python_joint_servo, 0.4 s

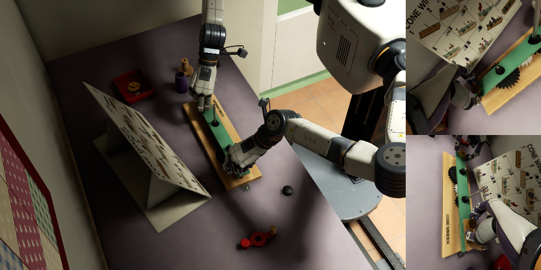R joints 111 44 -122 114 78 -38 19, 522 -118 80, 8 -13 -99, 58 81 -6, 35, tips 15 22 124, 23 72 125, 7 72 125, -10 40 66, -21 39 60. L joints 100 50 -111 121 52 -60 74, 525 159 71, 0 0 -100, -98 18 0, 35, tips 15 -22 124, 24 -72 126, 6 -72 125, -10 -40 66, -22 -40 59. Torso joints 612. Base. Camera 866 853 1252, -19 -57 -80, -92 39 -6
right.servo_j([1.942, 0.764, -2.133, 1.994, 1.361, -0.660, 0.340])
right.gripper.move(0.035)
right.move_thumb(0.015, 0.022, 0.124)
right.move_index(0.023, 0.072, 0.125)
right.move_middle(0.007, 0.072, 0.125)
right.move_ring(-0.010, 0.040, 0.066)
right.move_little(-0.021, 0.039, 0.060)
left.servo_j([1.752, 0.881, -1.939, 2.114, 0.914, -1.046, 1.284])
left.gripper.move(0.035)
left.move_thumb(0.015, -0.022, 0.124)
left.move_index(0.024, -0.072, 0.126)
left.move_middle(0.006, -0.072, 0.125)
left.move_ring(-0.010, -0.040, 0.066)
left.move_little(-0.022, -0.040, 0.059)
torso.move(0.612)
base.move(0.000, 0.000, 0.000)

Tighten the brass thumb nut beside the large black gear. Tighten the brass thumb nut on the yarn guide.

right.servo_j([1.774, 0.807, -1.939, 1.824, 1.920, -0.760, -0.713])
right.move_thumb(0.015, 0.021, 0.124)
right.move_index(0.024, 0.072, 0.125)
left.servo_j([1.707, 0.704, -1.887, 2.080, 0.918, -1.480, 1.868])
left.move_thumb(0.015, -0.021, 0.124)
left.move_middle(0.006, -0.073, 0.125)
torso.move(0.614)
